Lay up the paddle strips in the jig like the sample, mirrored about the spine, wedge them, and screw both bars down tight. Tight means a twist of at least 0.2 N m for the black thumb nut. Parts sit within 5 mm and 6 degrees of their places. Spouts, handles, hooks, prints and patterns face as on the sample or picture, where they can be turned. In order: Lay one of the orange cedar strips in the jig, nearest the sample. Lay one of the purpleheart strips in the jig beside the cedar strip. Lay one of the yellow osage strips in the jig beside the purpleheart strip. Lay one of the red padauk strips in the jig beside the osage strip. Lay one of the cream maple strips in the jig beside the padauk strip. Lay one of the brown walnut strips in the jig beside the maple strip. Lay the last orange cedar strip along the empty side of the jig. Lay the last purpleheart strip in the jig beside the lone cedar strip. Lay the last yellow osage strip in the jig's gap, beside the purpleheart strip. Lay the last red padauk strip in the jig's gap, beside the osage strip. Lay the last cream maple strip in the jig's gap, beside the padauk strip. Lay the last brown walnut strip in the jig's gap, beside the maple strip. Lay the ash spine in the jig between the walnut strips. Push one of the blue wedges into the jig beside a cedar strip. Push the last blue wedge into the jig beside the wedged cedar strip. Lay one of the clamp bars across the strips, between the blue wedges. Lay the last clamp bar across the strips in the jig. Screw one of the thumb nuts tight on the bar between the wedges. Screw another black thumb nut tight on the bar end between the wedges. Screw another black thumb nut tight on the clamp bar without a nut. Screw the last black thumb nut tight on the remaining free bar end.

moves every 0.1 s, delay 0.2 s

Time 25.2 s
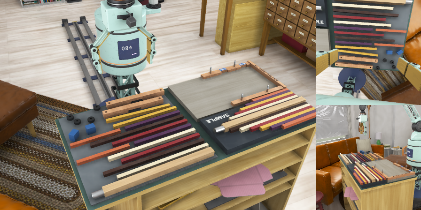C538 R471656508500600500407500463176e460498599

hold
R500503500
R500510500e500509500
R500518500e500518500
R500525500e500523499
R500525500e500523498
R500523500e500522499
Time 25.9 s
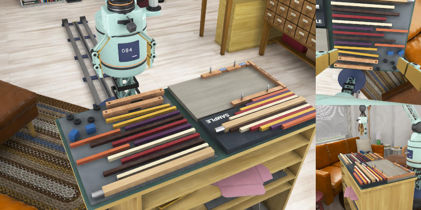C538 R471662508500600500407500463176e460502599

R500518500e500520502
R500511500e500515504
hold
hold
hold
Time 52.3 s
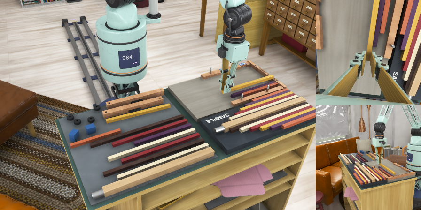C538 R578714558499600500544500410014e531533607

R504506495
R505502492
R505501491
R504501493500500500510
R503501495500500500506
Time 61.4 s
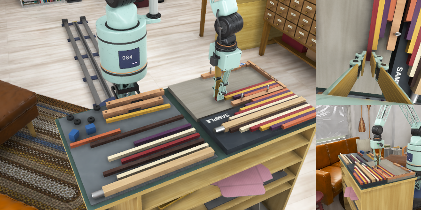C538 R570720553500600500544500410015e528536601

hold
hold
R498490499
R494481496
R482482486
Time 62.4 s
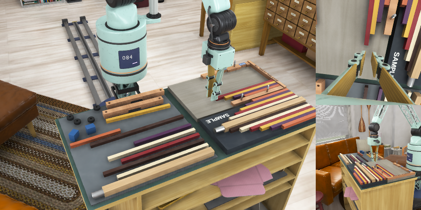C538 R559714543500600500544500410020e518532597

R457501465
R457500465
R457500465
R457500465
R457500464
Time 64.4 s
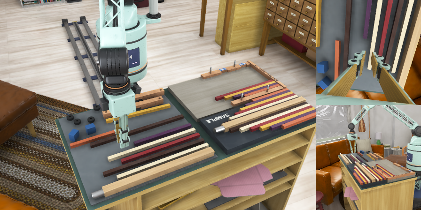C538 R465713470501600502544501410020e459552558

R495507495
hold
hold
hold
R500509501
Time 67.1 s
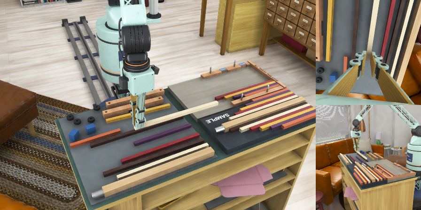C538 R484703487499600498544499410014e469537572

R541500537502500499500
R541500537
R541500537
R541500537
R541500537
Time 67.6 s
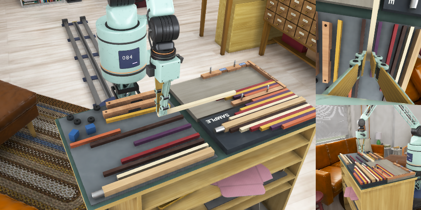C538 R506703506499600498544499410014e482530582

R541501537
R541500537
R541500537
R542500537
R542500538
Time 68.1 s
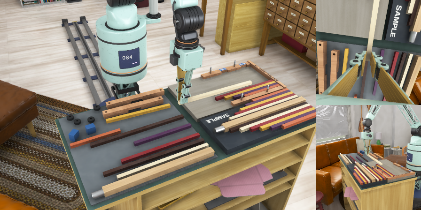C538 R528703526499600498544499410014e496526592

R542500538
R541502537
R538510534
R534518530
R522523519
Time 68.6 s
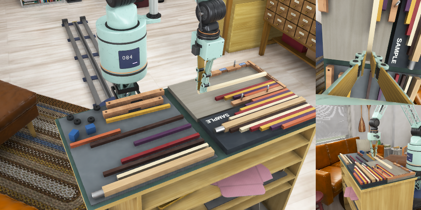C538 R550703546498600498544499410014e509524603

R510523509
R503515502
hold
hold
hold
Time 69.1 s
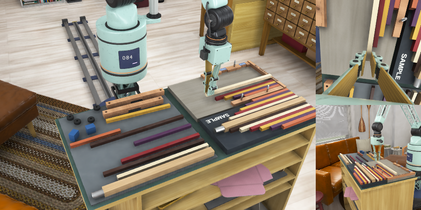C538 R559713553499600500544500410014e519529603

R500501500
hold
R500505500
R501511500501500500500
R501515500
R501513500
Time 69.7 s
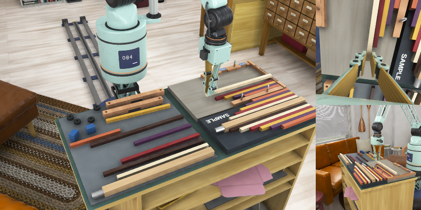C538 R559713553499600500544500410014e519529603

R502508499
R503506499
R503504498500500500510
R502502499500500500506
hold
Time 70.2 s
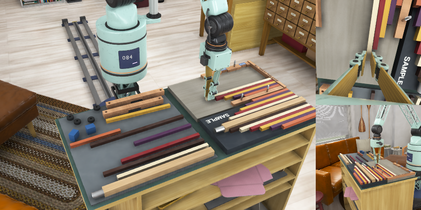C538 R560719552499600501544501410014e522534599

R500501500
hold
hold
hold
hold
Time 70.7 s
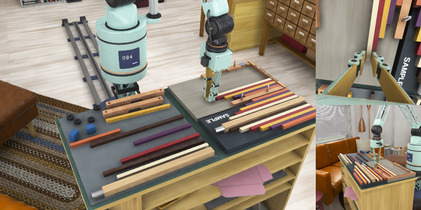C538 R560720552499600501544501410020e522534599

R498490498
R495481494
R483482482
R471492469
R463498460
R461499459
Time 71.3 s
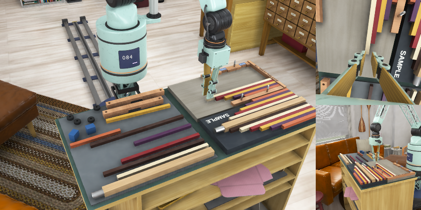C538 R555714547499600500544501410020e518531600

R460500458
R460500458499500500500
R460501459
R460501458
R460501458
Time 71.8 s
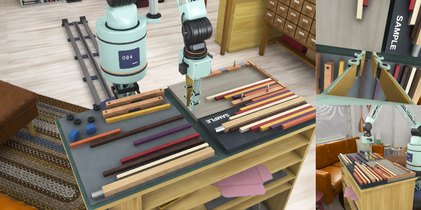C538 R534713525501600502544501410020e503533587

R461500458
R461500458498501501500
R461501459
R460501458
R460501458
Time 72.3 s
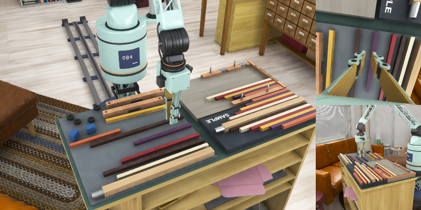C538 R512713503501600502543501410020e489538576

R460501458
R460500458
R461501458
R461500458
R461500458
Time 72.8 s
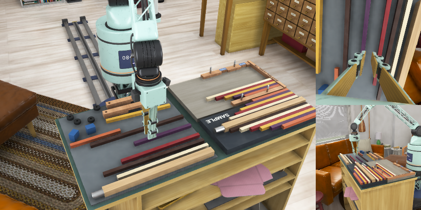C538 R491713481501600502543501410020e475546565

R460501458
R460502458
R461501458
R462500459
R465502462
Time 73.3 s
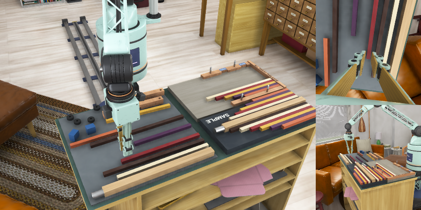C538 R469713459501600502543501410020e462558554

R475506472
R485510484
R495507494
R500503498498501501500
hold
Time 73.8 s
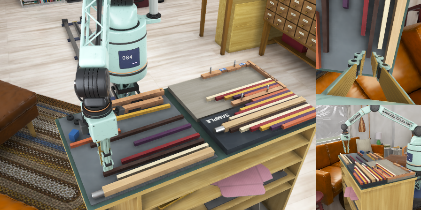C538 R455716445501600502543501410020e453571545

hold
R501509501
R501517501499499500500
R500520500
R500513499499500500488
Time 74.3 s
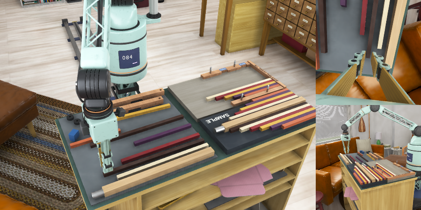C538 R455718445500600500542500409020e453572545

R500507500
R500504500
hold
hold
hold
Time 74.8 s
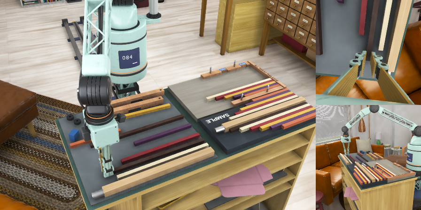C538 R455723445500600499543499410014e453574544

hold
R501489500
R503475503
R509460512
R517458521501500500500
R527464531
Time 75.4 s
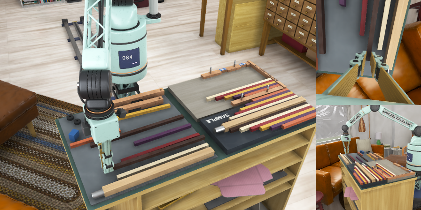C538 R456717445500600498543499410014e453571546

R533476538
R535488542
R536494543
R537498544
R537499545
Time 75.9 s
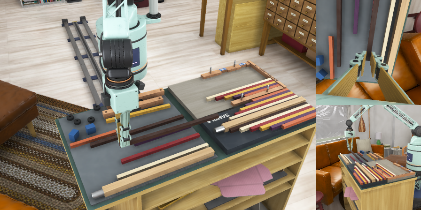C538 R472703464499600497543498410014e462550560

R537500545
R538501544
R537500544503499499500
R537500544
R537500544
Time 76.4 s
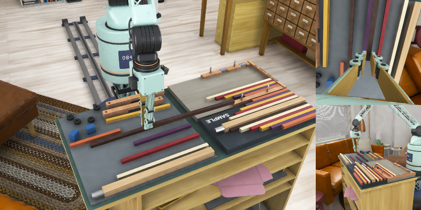C538 R492703487499600498543498410014e474538572

R538501544
R537500545
R537500544
R537500544
R537501544
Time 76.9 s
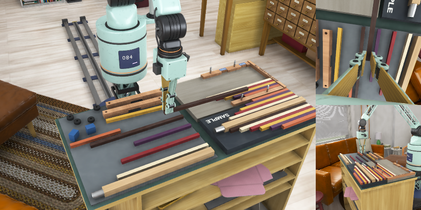C538 R512703510499600498543499410014e486530584

R537500544
R538500544
R538500544
R537502544502499499500
R535509542
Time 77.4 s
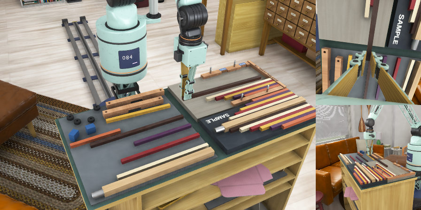C538 R532703534499600498543499410014e498524596

R532517537
R521523524
R509524511
R503516502
R500506500
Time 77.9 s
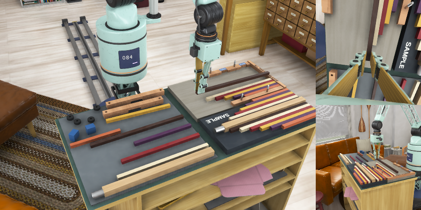C538 R548710551498600498544499410014e512525604

hold
hold
R501507500
R502514500501500500500
R503515500
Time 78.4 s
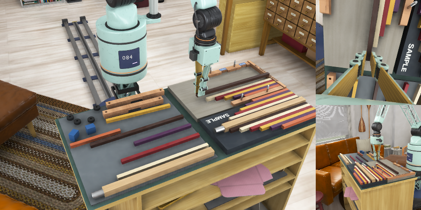C538 R548713551500600500544500410014e513527601

R502510500
R502506499
R502505498499500499510
R502503498500500499506
R501501499500500500500
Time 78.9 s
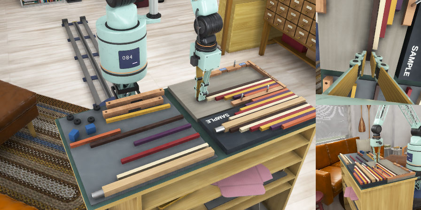C538 R549719551499600500544501410014e516531598

R501501500
hold
hold
hold
hold
hold
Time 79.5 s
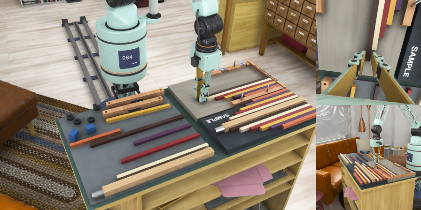C538 R550720551499600500544500410020e516532597

R498489499
R493480496
R478480488
R464490479
R453496474
R450498473
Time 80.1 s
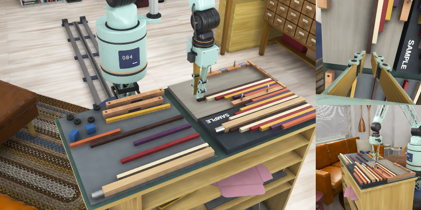C538 R543713548499600500544500410020e511528599

R449500472
R450501472
R450500472
R449500472
R450500472
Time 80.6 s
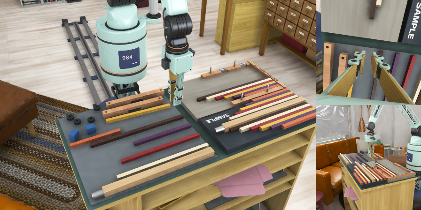C538 R517712533501600501544500410020e494527590

R450501472
R449500472
R449500472
R450501473
R450501472
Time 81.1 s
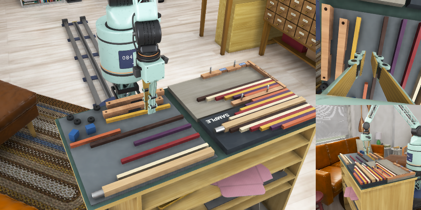C538 R489712518501600501544500410020e476529582

R449501471
R450500472
R450500472
R449501472499501501500
R450501472
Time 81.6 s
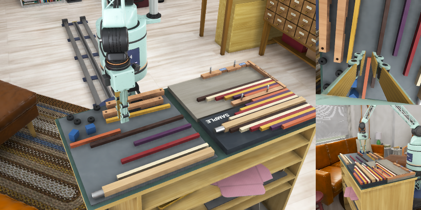C538 R462712504501600501544501410020e459533575

R450500472
R451500472
R454503474
R467508481
R483513490
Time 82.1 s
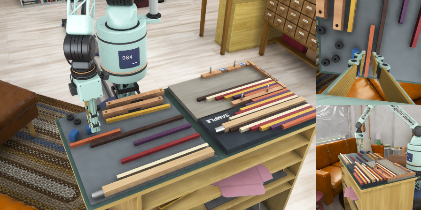C538 R435712489502600501543500410020e442539568

R494510496
hold
hold
hold
R501510500499499501500
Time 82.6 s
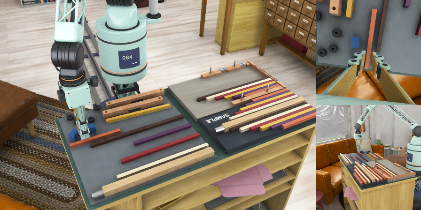C538 R428716486501600501543500410020e436545564

R500519500
R500520499
R500513500500500501488
R500507500
R500504500
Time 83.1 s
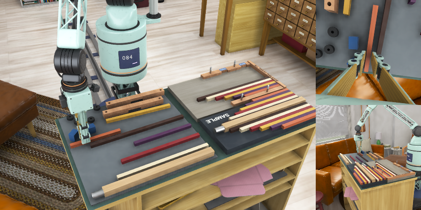C538 R428722485500600500544500410020e436548562

hold
hold
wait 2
R501490501
R504477503
R515468512
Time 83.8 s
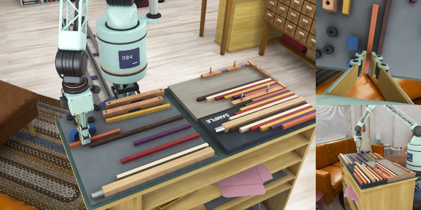C538 R428723485499600500544500410014e437549561

R528470520
R538480528
R542491532
R544499533
R545500533
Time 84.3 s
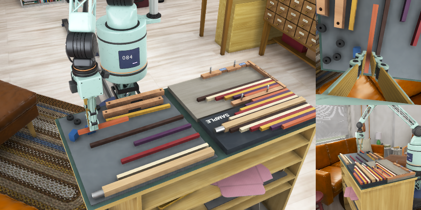C538 R439710493498600498544499410014e444536571

R545500534
R545500534
R545500534501500498500
R545501533
R545501533
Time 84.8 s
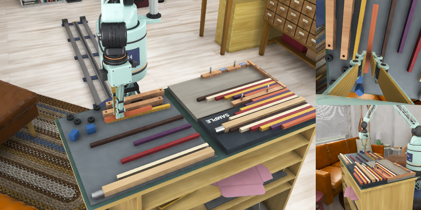C538 R463710511498600498544499410014e459529579

R545500534
R545500533
R545500533
R545501533
R544501534
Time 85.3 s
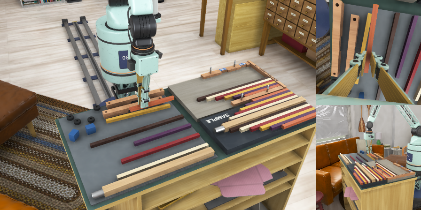C538 R487710528498600498544499410014e475524588

R545501534
R545500533
R545500533
R545500533
R545501533
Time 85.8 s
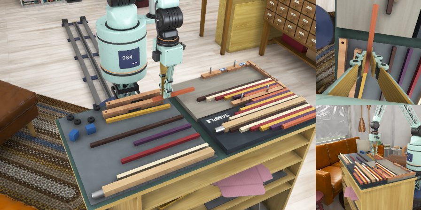C538 R511710546498600498544499410014e491521597

R546501533
R546501533
R546500533
R545500533
R546500534
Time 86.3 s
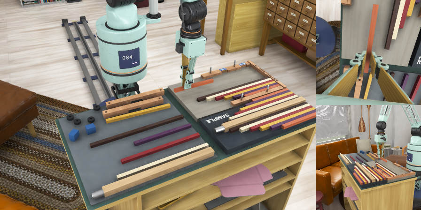C538 R536710564498600498544499410014e507520608

R546501534
R546501533
R546501533
R545501533
R546500533
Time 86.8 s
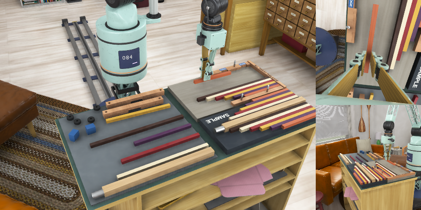C538 R560710581498600498544499410014e523521620

R546500533
R545501533
R542502530
R530506522
R517509512
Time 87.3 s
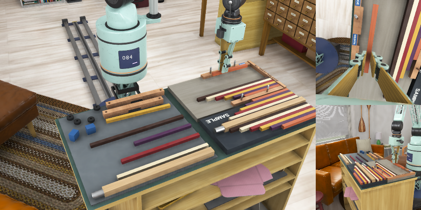C538 R584710599498600498544499410014e536523632

R508507504
hold
hold
hold
R501507501
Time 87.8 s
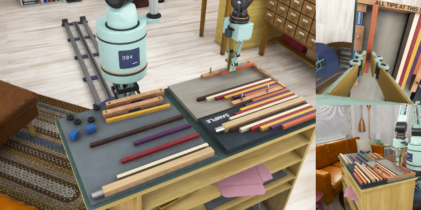C538 R593713605499600499544500410014e542526635

R502513501
R503514501
R502509501
R501506501
R501506500501500500510
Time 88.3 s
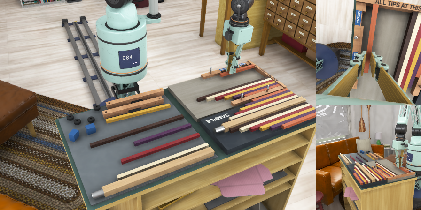C538 R593717605499600499544500410014e545529634

R501504500501500500506
R501502500
hold
hold
hold
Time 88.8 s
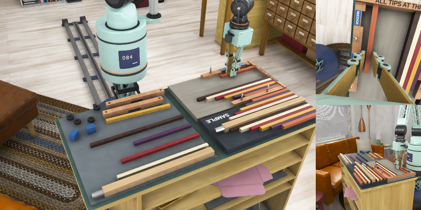C538 R594720605499600500544501410020e547531633

R499490499
R496480495
R485480483
R474489471
R466495463
